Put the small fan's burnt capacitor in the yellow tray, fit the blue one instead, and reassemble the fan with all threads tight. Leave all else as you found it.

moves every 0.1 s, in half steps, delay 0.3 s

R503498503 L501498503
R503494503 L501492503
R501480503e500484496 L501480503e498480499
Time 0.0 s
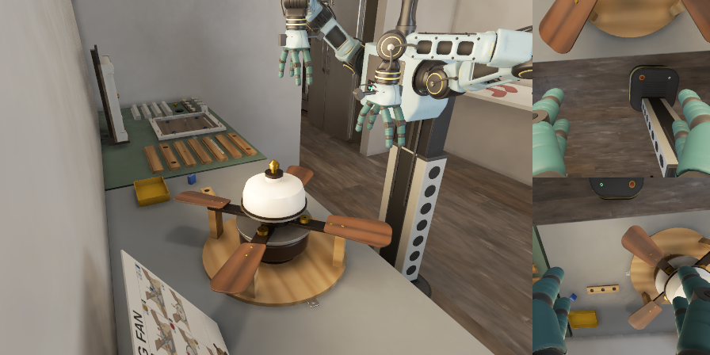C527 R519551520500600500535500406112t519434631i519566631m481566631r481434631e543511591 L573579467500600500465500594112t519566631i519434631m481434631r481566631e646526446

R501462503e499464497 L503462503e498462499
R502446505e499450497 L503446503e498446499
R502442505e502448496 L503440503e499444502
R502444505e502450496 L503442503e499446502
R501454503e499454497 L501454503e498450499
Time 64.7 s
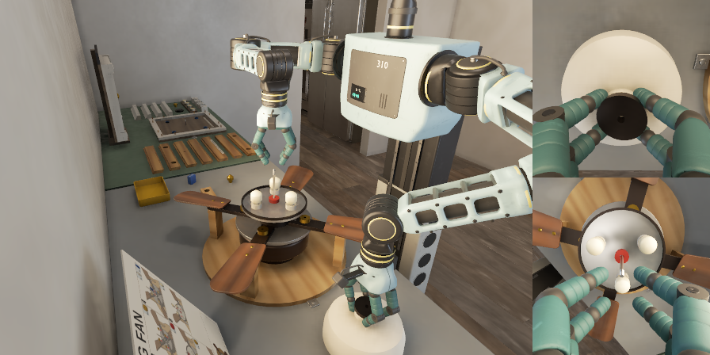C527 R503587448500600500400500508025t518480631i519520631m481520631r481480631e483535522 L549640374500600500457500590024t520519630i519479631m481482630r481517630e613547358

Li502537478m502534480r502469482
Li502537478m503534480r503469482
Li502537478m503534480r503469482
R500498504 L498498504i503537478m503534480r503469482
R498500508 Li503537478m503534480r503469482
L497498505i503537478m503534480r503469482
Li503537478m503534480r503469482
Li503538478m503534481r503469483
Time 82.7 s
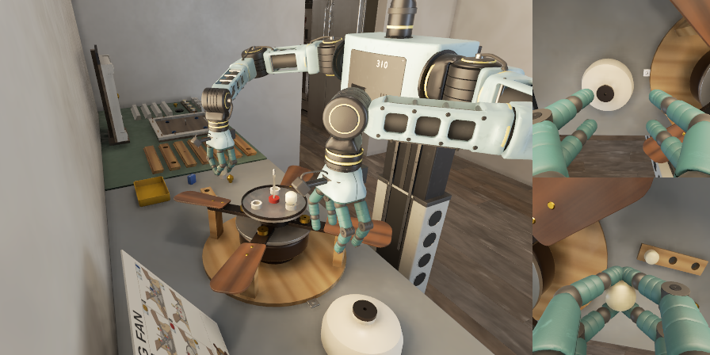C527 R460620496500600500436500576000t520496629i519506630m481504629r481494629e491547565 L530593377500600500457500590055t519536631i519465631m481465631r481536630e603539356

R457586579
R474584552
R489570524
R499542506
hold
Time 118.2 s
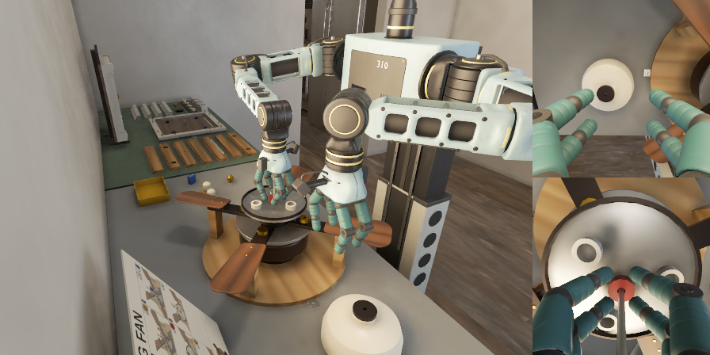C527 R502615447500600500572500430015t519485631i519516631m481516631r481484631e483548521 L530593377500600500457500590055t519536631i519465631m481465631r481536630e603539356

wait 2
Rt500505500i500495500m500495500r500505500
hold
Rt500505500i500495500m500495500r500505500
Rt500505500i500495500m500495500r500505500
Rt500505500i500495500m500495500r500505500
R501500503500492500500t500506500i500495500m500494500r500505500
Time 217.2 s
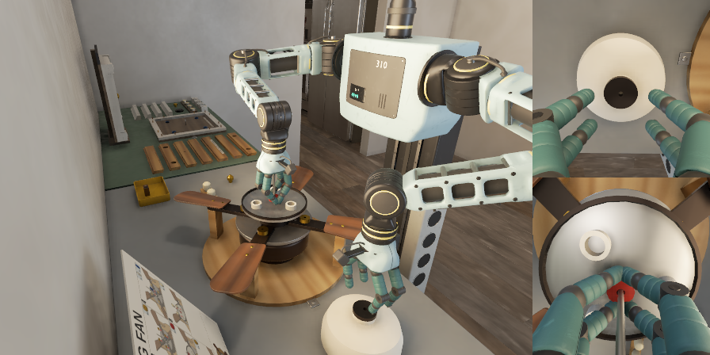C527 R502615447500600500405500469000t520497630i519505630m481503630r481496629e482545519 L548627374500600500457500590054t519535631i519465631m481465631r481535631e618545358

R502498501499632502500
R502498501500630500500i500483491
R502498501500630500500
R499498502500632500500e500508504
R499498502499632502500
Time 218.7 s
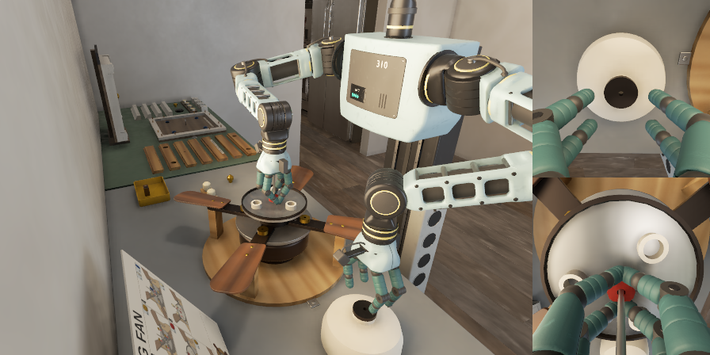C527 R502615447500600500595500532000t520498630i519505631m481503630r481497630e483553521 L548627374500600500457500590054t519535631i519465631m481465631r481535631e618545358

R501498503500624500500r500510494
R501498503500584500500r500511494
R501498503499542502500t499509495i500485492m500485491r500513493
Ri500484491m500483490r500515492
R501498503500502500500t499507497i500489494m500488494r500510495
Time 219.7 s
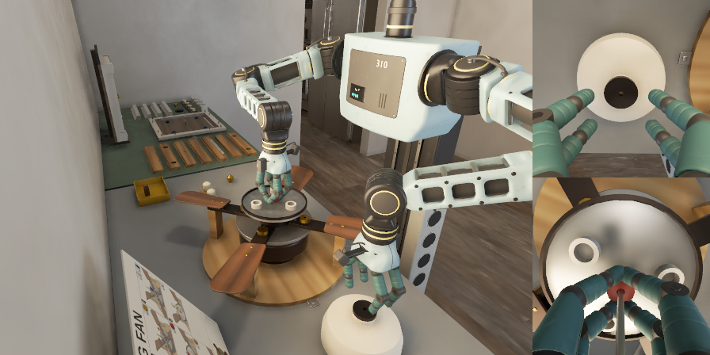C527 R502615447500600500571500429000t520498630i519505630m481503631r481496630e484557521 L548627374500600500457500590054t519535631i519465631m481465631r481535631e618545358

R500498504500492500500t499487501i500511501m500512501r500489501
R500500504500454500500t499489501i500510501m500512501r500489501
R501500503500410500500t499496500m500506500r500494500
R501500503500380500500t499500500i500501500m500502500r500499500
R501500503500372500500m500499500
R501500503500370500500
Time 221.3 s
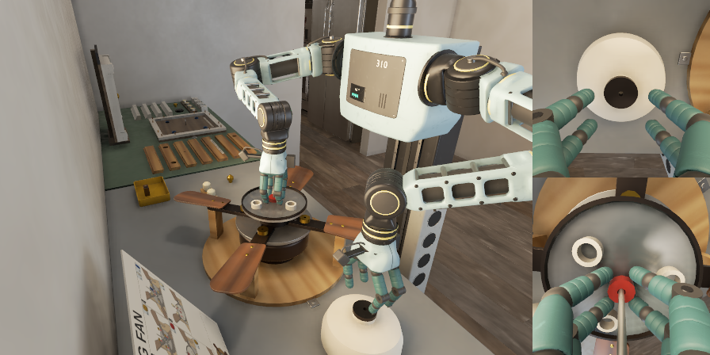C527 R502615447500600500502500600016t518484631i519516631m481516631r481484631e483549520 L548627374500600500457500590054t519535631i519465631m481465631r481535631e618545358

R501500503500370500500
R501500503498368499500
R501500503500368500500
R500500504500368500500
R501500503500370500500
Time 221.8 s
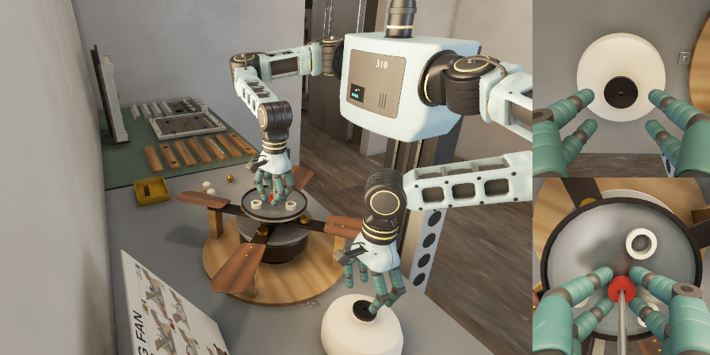C527 R502615447500600500415500552016t518484631i519516631m481516631r481484631e482546519 L548627374500600500457500590054t519535631i519465631m481465631r481535631e618545358

R499500502500370500500
R499500502500368500500
R501500503500368500500
R501500503500368500500
R501500503500370500500
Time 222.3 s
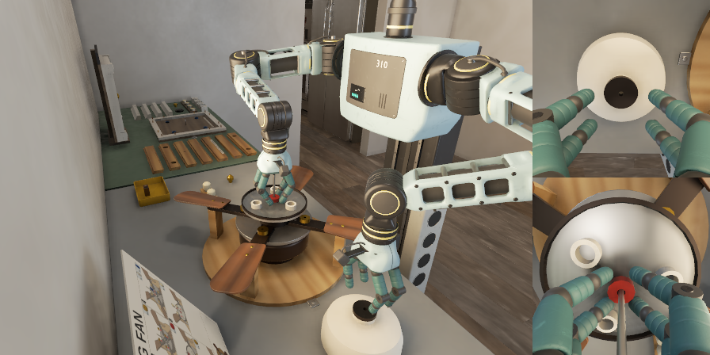C527 R502615447499600500412499452016t518484631i519516631m481516631r481484631e482544519 L548627374500600500457500590054t519535631i519465631m481465631r481535631e618545358

R501500503500376500500
R501500503500416500500
R501500503500458500500
hold
hold
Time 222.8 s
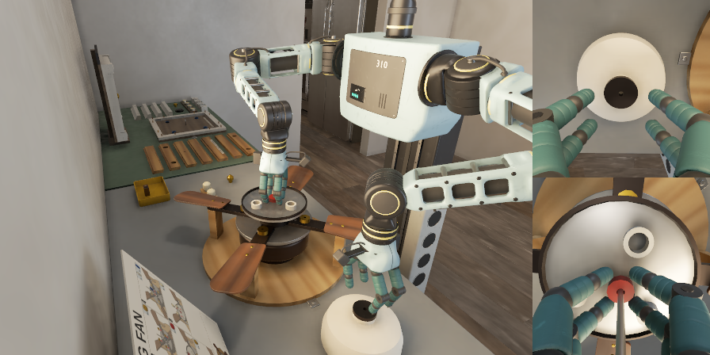C527 R502615447500600499483499401016t518484631i519516631m481516631r481484631e482543519 L548627374500600500457500590054t519535631i519465631m481465631r481535631e618545358

hold
Rt500505500i500495500m500495500r500505500
hold
Rt500505500i500495500m500495500
Rt500505500i500495500m500495500r500505500
Rt500505500i500495500m500495500r500505500
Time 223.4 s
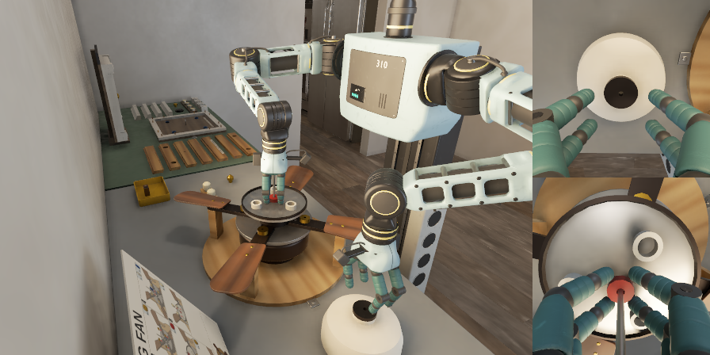C527 R502615447500600500493500400012t518486631i519514631m481514631r481486631e482543519 L548627374500600500457500590054t519535631i519465631m481465631r481535631e618545358

R501500503500508500500t500506500i500495500m500495500r500505500
R501500503500546500500i500494500m500495500r500505500
R501500503500590500500t500505498i500494498m500494498r500505498e500502500
R501500503500620500500t500510495i500486493m500486493r500513494
R501502503500630500500t500515493i500480489m500479489r500520490
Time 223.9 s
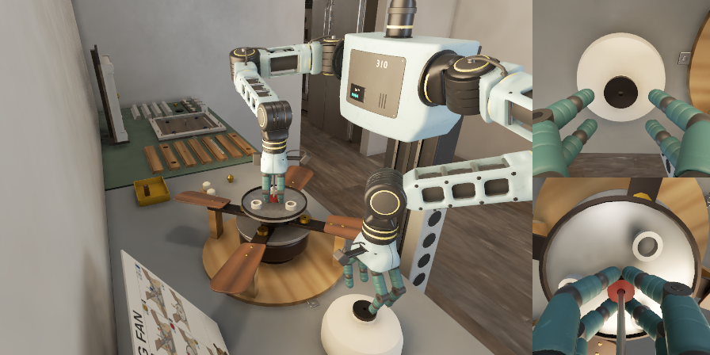C527 R502615447500600500489500401000t518492632i519508632m481508632r481491631e482543519 L548627374500600500457500590054t519535631i519465631m481465631r481535631e618545358

R501500503500632500500t500515492i500479488m500479488r500520489
R501500503500632500500t500514493i500480489
R501500503500632500500m500482490
R501500503499632502500
R501500503499632502500i500483490r500516491e500502500
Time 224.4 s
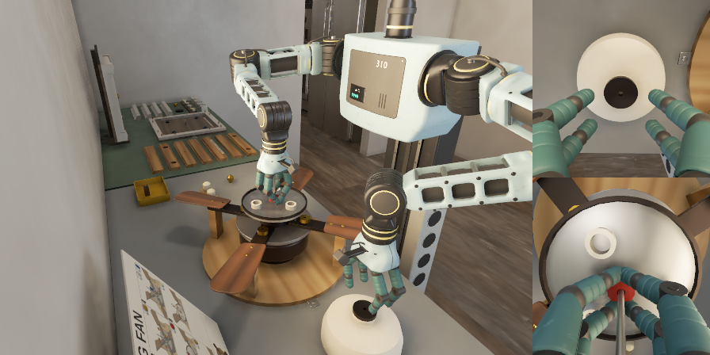C527 R502615447500600501409500460000t519497630i519503630m481504630r481497630e482545519 L548627374500600500457500590054t519535631i519465631m481465631r481535631e618545358

R501500503499630502500
R501500503498630499500
R501500503498632499500
R501500503500632500500
R501500503500632500500
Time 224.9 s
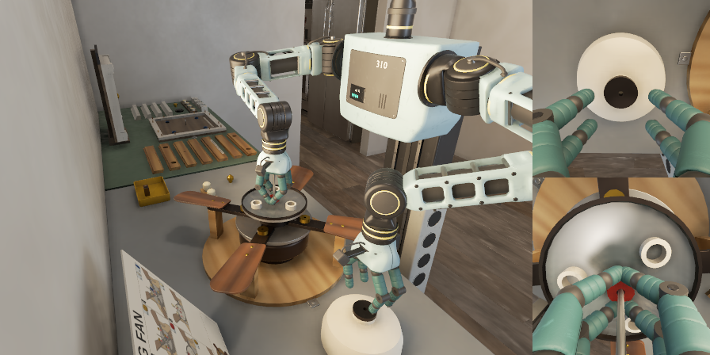C527 R502615447500600501413499550000t520497630i519504630m481504630r481497630e482546519 L548627374500600500457500590054t519535631i519465631m481465631r481535631e618545358

R501500503499632502500
R501500503499632502500
R501500503500632500500
R499500502500632500500
R499500502500632500500
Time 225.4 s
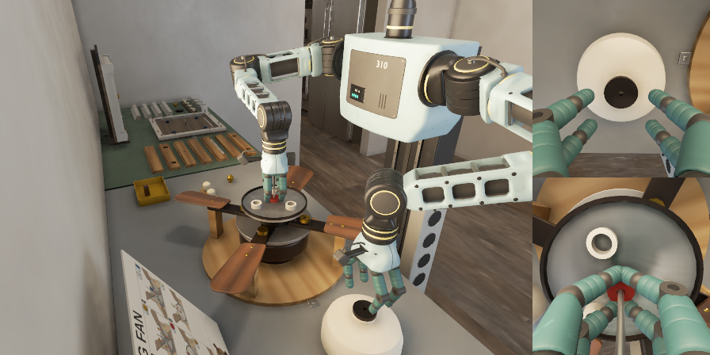C527 R502615447500600500500500600000t520497630i519504630m481504630r481497630e483549520 L548627374500600500457500590054t519535631i519465631m481465631r481535631e618545358

R501500503500630500500
R501500503500630500500
R501500503500632500500
R501500503500632500500e503510499
R501500503500632500500
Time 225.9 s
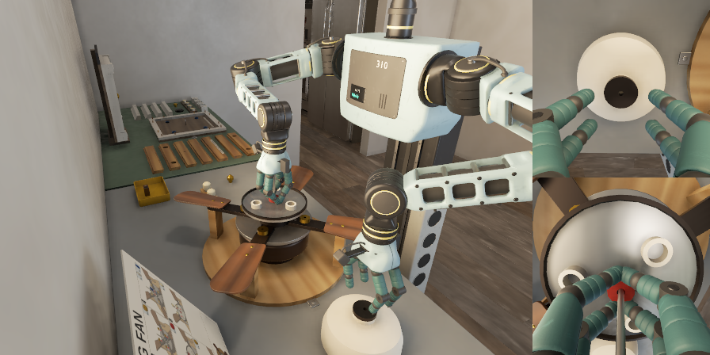C527 R502615447500600500586500551000t520497630i519504630m481504631r481497630e483552521 L548627374500600500457500590054t519535631i519465631m481465631r481535631e618545358

R501500503500632500500
R501500503500624500500
R500500504500584500500
R500500504500542500500
hold
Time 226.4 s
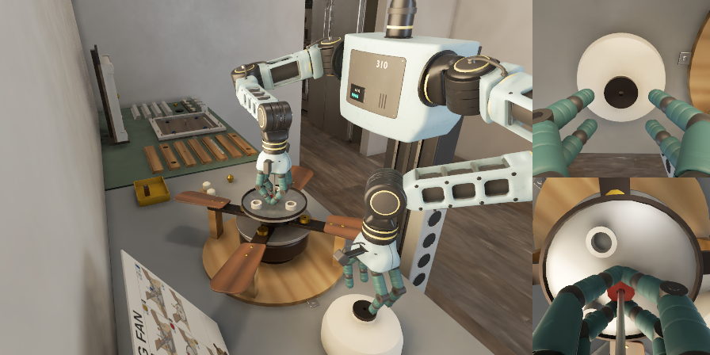C527 R502615447500600500582500443000t520497630i519504630m481504630r481497630e484556521 L548627374500600500457500590054t519535631i519465631m481465631r481535631e618545358

Rt499509496i500485492m500485492r500514493
Rt499510495i500483491m500483491r500515492
Ri500483490m500482490r500516491
Rt499505496i500489493m500489493r500510494
Rt499495500i500501498m500501498r500498499
Rt499488501i500510501m500510500r500489501
R501500503500492500500t499487502i500512501m500511501r500488501
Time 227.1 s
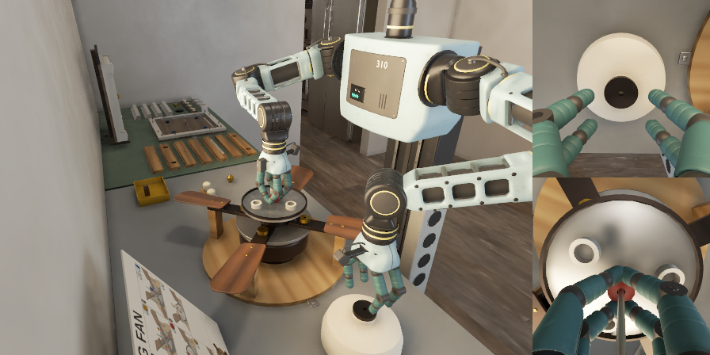C527 R502615447500600500570500429000t520497630i519504631m481504631r481497630e484557521 L548627374500600500457500590054t519535631i519465631m481465631r481535631e618545358

R501500503500452500500t499488501i500512501m500511501r500488501
R501502503500410500500t499496501r500492501
R501502503500380500500i500502500m500502500r500498500
R501502503500370500500t500502500i500499500m500499500r500501500
R501502503500368500500
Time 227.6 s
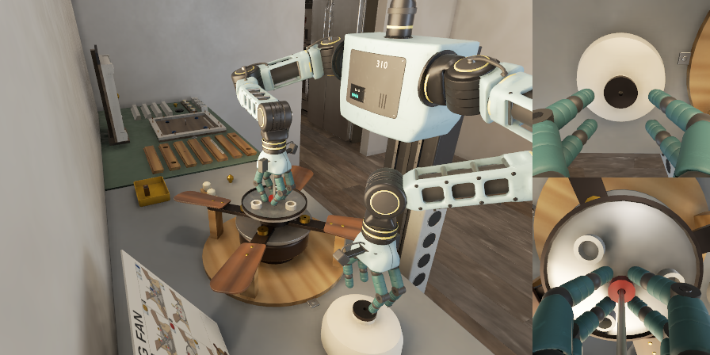C527 R502615447500600501581500442017t519483631i519516631m481516631r481484631e484556521 L548627374500600500457500590054t519535631i519465631m481465631r481535631e618545358

R501502503500366500500
R501502503500366500500
R501502503500366500500
R501502503500368500500
R501502503500368500500
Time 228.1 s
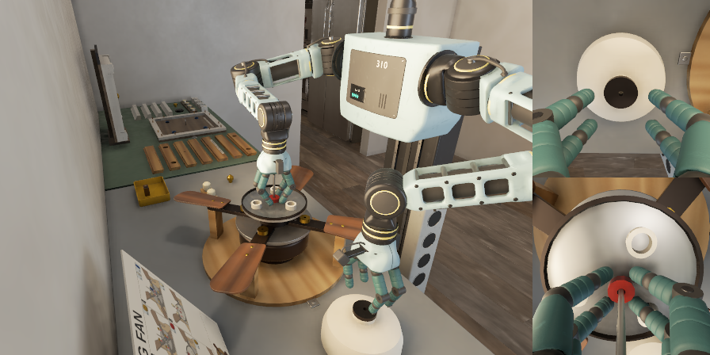C527 R502615447500600500592500539016t519484631i519516631m481516631r481484631e483553521 L548627374500600500457500590054t519535631i519465631m481465631r481535631e618545358

R501502503500368500500e497480497
R501502503500366500500
R501502503500366500500
R501502503500366500500
R501502503500368500500
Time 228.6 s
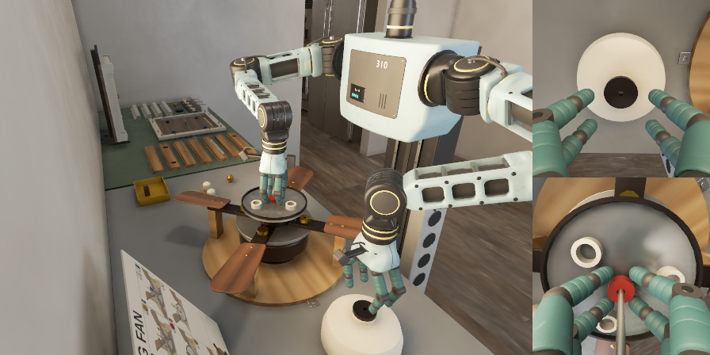C527 R502615447500600500503500600015t519485631i519516631m481516631r481484631e483549520 L548627374500600500457500590054t519535631i519465631m481465631r481535631e618545358

R501502503500368500500
R501502503500368500500
R501502503501366498500
R501502503501366498500
R499502502500368500500
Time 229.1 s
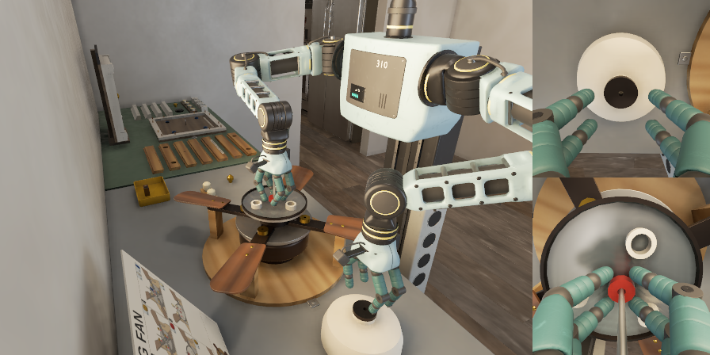C527 R502615447499600500421500561015t519485631i519516631m481516631r481484631e482547520 L548627374500600500457500590054t519535631i519465631m481465631r481535631e618545358

R499502502500368500500
R501502503500366500500
R500502504500366500500
R501502503500368500500
R501502503501368498500
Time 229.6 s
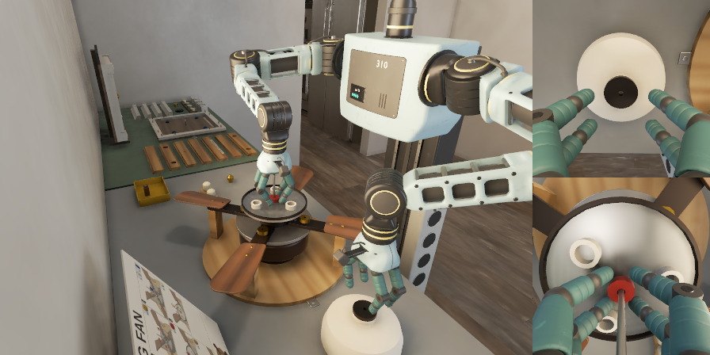C527 R502615447500600500407500463015t519485631i519516631m481516631r481484631e482545519 L548627374500600500457500590054t519535631i519465631m481465631r481535631e618545358

R501502503501374498500
R501502503500412500500
hold
hold
hold
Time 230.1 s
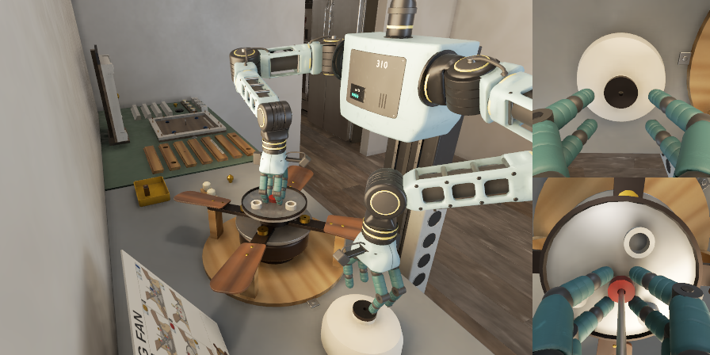C527 R502615447500600500487500401015t519485631i519516631m481516631r481484631e482543519 L548627374500600500457500590054t519535631i519465631m481465631r481535631e618545358

hold
Rt500506500i500495500m500495500r500505500
R501502503500498500500
Rt500506500i500495500m500495500r500505500
Rt500506500i500495500m500495500r500505500
Rt500506500i500495500m500495500r500505500
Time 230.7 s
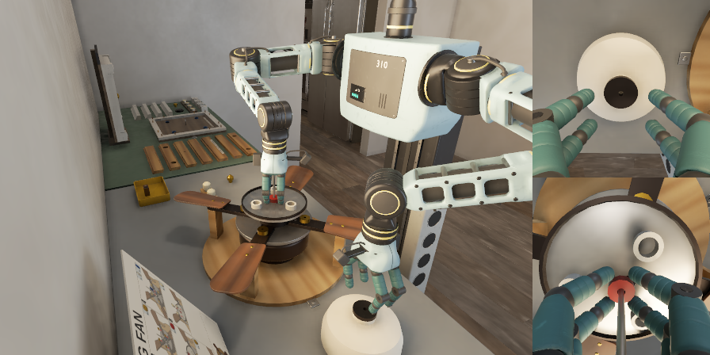C527 R502615447500600500493500400008t519489631i519513631m481513631r481487631e482543519 L548627374500600500457500590054t519535631i519465631m481465631r481535631e618545358

R501502503500508500500i500495500m500495500r500505500
R499502502500546500500i500495500m500495500r500506500
R499502502500590500500t500505497i500494497m500493497r500506497e500502500
R499502502500620500500t500510495i500487494m500486493r500513494
R501502503500630500500t500515492i500481489m500480489r500518489
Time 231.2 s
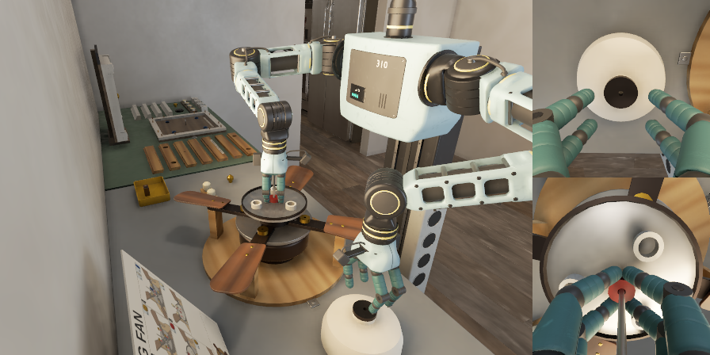C527 R502615447500600500489500401000t519493632i519509632m481509632r481491632e482543519 L548627374500600500457500590054t519535631i519465631m481465631r481535631e618545358

R501502503499632502500i500481490m500480489r500519490
R501502503499632502500i500481490
R501502503497632501500r500515492
R501502503498634499500
R501502503500634500500
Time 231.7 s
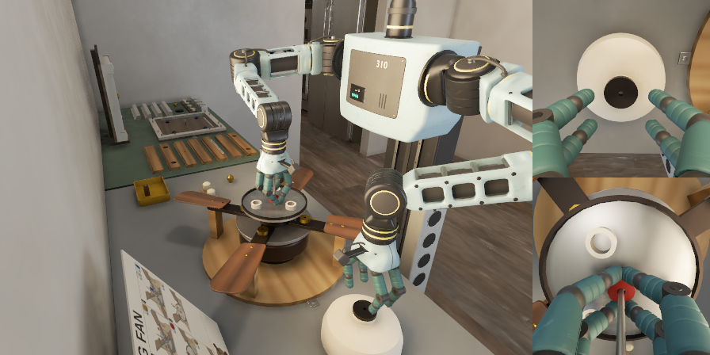C527 R502615447500600501414500449000t519495631i519507631m481504630r481497629e482544519 L548627374500600500457500590054t519535631i519465631m481465631r481535631e618545358

R501502503500632500500
R501502503499632502500e501504498
R501502503499632502500
R499502502500634500500
R499502502500634500500
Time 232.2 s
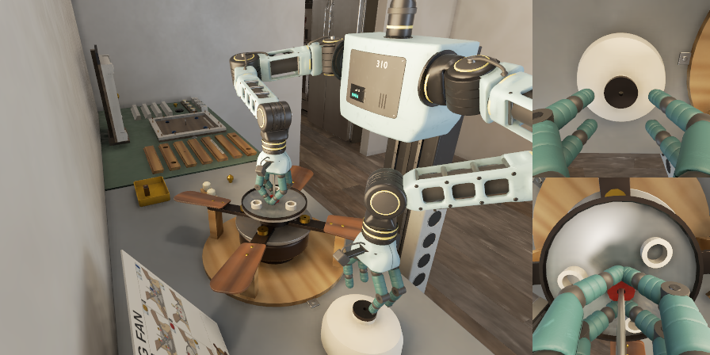C527 R502615447500600500413500549000t520497630i519505630m481504630r481498629e482547520 L548627374500600500457500590054t519535631i519465631m481465631r481535631e618545358

R499502502500632500500
R499502502500632500500
R499502502500632500500
R499502502500634500500
R499502502500634500500
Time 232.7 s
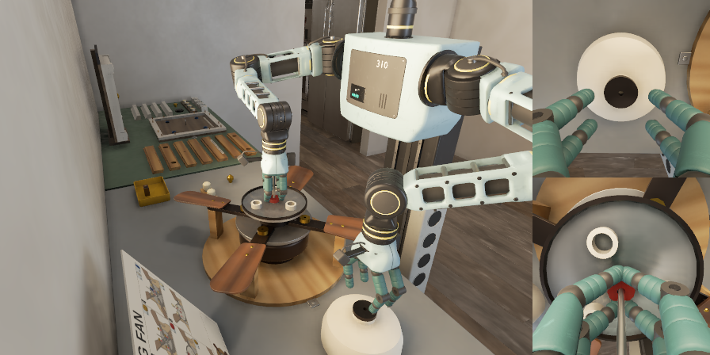C527 R503616447500600500499500600000t520497630i519505630m481504630r481498629e483548520 L548627374500600500457500590054t519535631i519465631m481465631r481535631e618545358

R500502504500632500500
R500502504500632500500
R500502504500632500500
R500502504500632500500
R500502504500632500500e503510499
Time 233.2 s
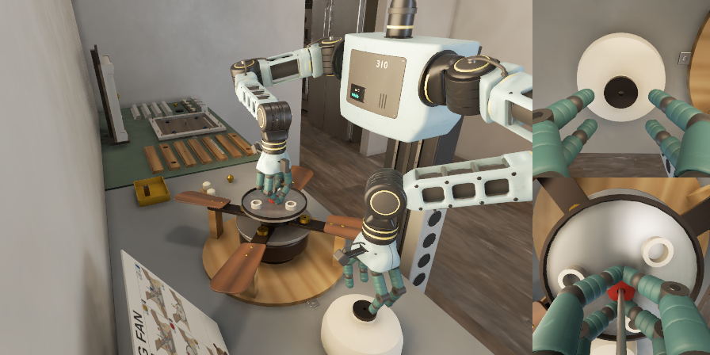C527 R502616447500600500586500551000t520497630i519505631m481503630r481498629e483552521 L548627374500600500457500590054t519535631i519465631m481465631r481535631e618545358

R501502503500634500500
R501502503500626500500
R501502503500586500500
R500502504500542500500
hold
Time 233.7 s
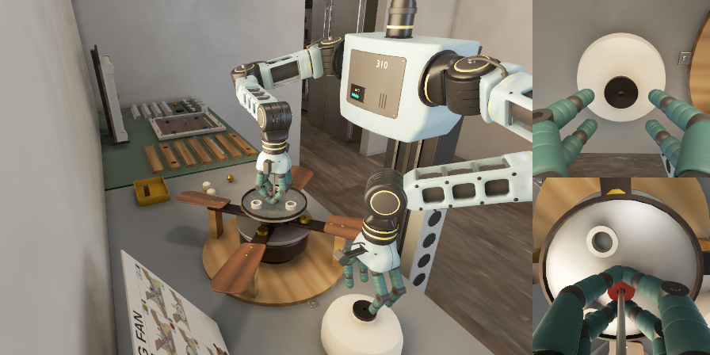C527 R502616447500600500588500452000t520497630i519505631m481503630r481498629e484555521 L548627374500600500457500590054t519535631i519465631m481465631r481535631e618545358

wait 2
Ri500483490m500484491r500514492
Rt499505497i500489494m500490494r500508495
Rt499495500i500501499m500502499r500496500
R501502503500492500500t499488501i500509500m500511501r500488501
R501502503500454500500t499487501i500510500m500512501r500487501
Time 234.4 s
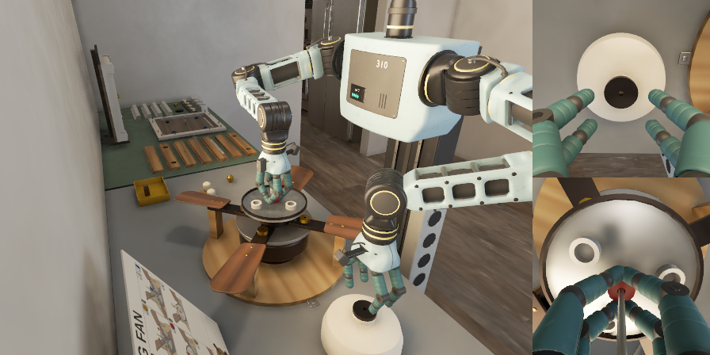C527 R502616447500600500571500429000t520498630i519506631m481504630r481498629e484556521 L548627374500600500457500590054t519535631i519465631m481465631r481535631e618545358

R501504503500410500500t499488501i500510500m500512501r500487502
R501504503500380500500t499495500r500492501
R501504503500370500500t499499500i500502500m500502500r500498500
R501504503500368500500m500499500r500501500
R501504503500366500500t500501500i500499500
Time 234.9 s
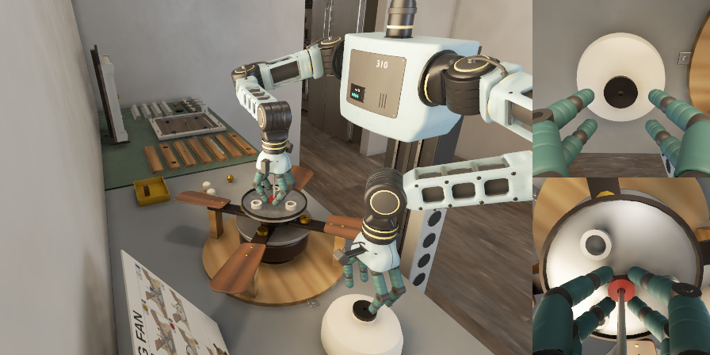C527 R502615447500600500595500467017t519483631i519516631m481516631r481484631e484555521 L548627374500600500457500590054t519535631i519465631m481465631r481535631e618545358

R501504503500366500500t500501500
R501504503500366500500
R501504503500368500500
R501504503500368500500
R501504503500368500500
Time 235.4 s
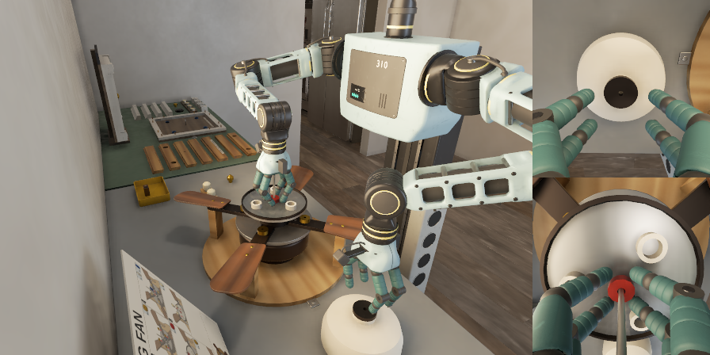C527 R502615447500600500582500557016t518484631i519516631m481516631r481484631e483552521 L548627374500600500457500590054t519535631i519465631m481465631r481535631e618545358

R500504504500366500500
R500504504500366500500
R501504503500366500500
R501504503500368500500e498482495
R501504503500368500500
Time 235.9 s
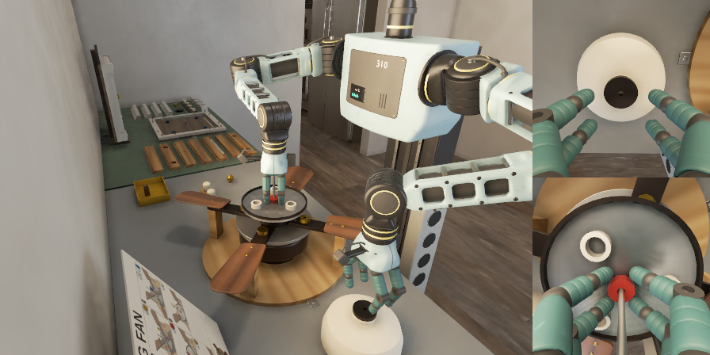C527 R502615447500600500482500598016t518484631i519516631m481516631r481484631e483549520 L548627374500600500457500590054t519535631i519465631m481465631r481535631e618545358

R501504503500368500500
R500504504500366500500
R501504503500366500500
R499504502501366498500
R501504503501368498500
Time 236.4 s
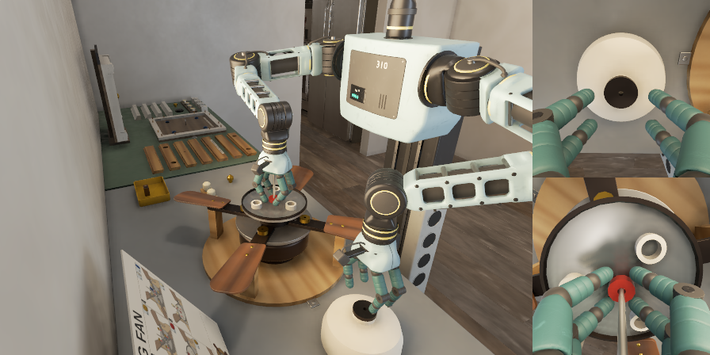C527 R502615447499600500406499534016t518484631i519516631m481516631r481484631e482545519 L548627374500600500457500590054t519535631i519465631m481465631r481535631e618546358

R500504504500368500500
R500504504500368500500
R501504503500366500500
R501504503501366498500
R501504503501374498500
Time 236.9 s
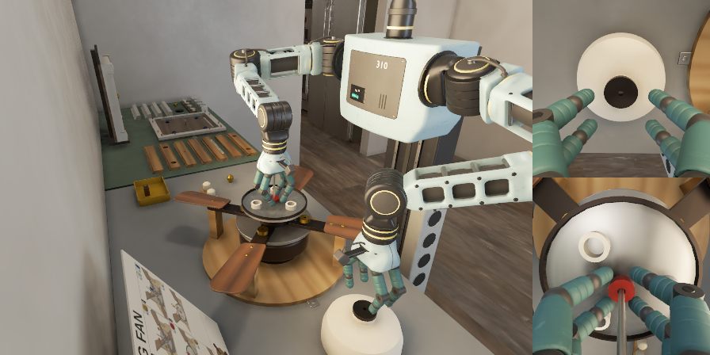C527 R502615447499600500417500444016t518484631i519516631m481516631r481484631e482544519 L548627374500600500457500590054t519535631i519465631m481465631r481535631e618546358

R499504502500414500500
R499504502500458500500
R501504503500486500500
hold
hold
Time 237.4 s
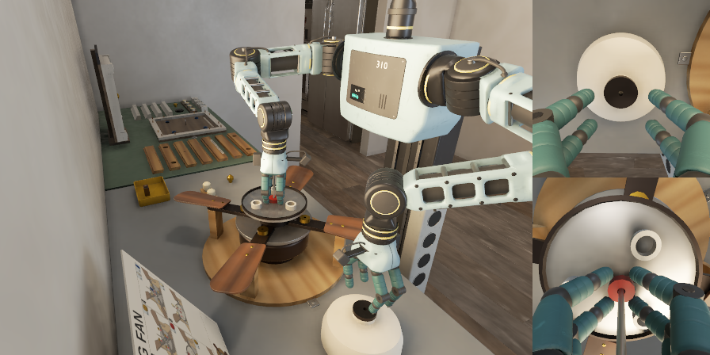C527 R502615447500600500490500400016t518484631i519516631m481516631r481484631e482543519 L548627374500600500457500590054t519535631i519465631m481465631r481535631e618546358

Rt500504500i500496500m500495500r500505500
hold
Rt500504500
Rt500505500i500496500m500495500r500505500
Ri500496500m500495500r500505500
R501504503500506500500t500505500m500495500r500505500
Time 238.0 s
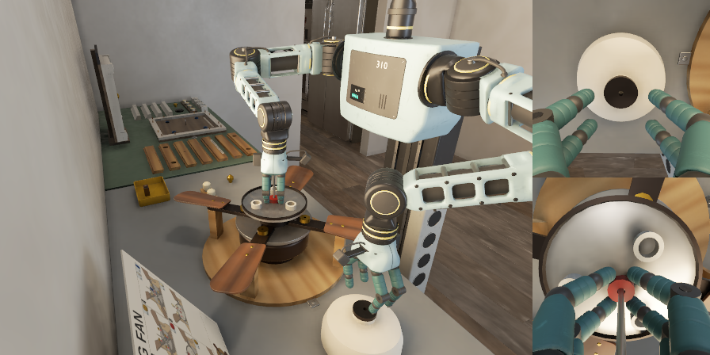C527 R502615447500600500493500400010t518488631i519513631m481512631r481488631e482543519 L548627374500600500457500590054t519535631i519465631m481465631r481535631e618546358

R501504503500546500500t500505500i500496500m500495500r500505500
R501506503500590500500i500496500r500505500
R501506503500620500500t500500499i500495500m500499499e501504498
R501506503498630499500i500495500
R501506503498632499500t500506497i500494497m500490496r500508496
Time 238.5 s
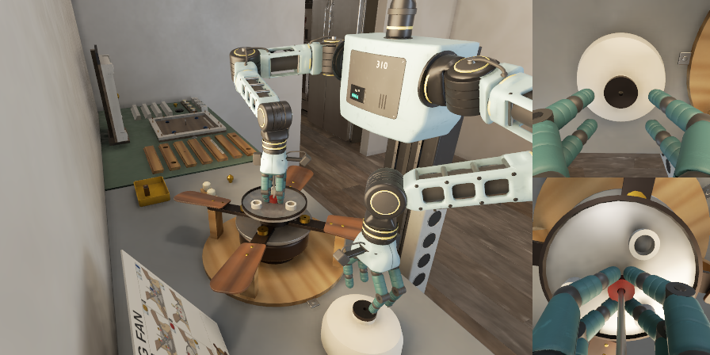C527 R502615447500600500477500403001t518492632i519510631m481508632r481492632e482543519 L548627374500600500457500590054t519535631i519465631m481465631r481535631e618546358

R501506503500632500500t500512495i500488493m500483492r500514492
R501506503500632500500t500516493i500483490m500477488r500520488
R501504503500632500500m500479489
R499504502500632500500i500483491r500519489
R499504502500634500500
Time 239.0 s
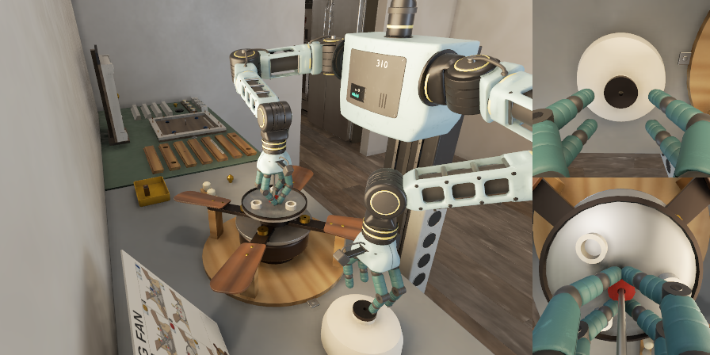C527 R502616447500600500405500468000t519494630i519507631m481507631r481495631e482544519 L548627374500600500457500590054t519535631i519465631m481465631r481535631e618545358

R499504502499634502500r500516491
R499504502499634502500t499512494
R499504502500632500500e501510503
R499504502500632500500
R499504502500632500500
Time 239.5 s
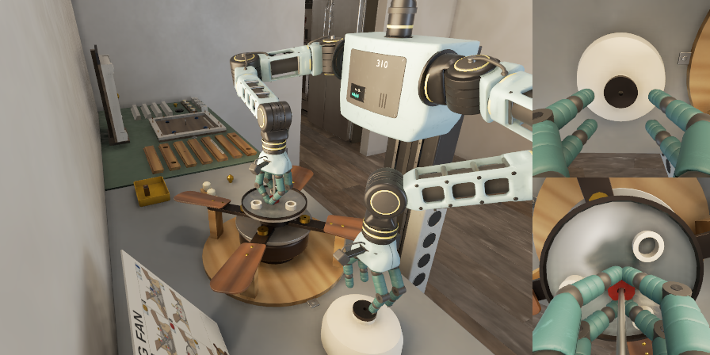C527 R503616447500600500432500574000t519495630i519507630m481504631r481498630e483547520 L548627374500600500457500590054t519535631i519465631m481465631r481535631e618545358

R498504504500632500500
R498504504500632500500
R500504504500634500500
R500504504500634500500
R500504504500634500500e502512501
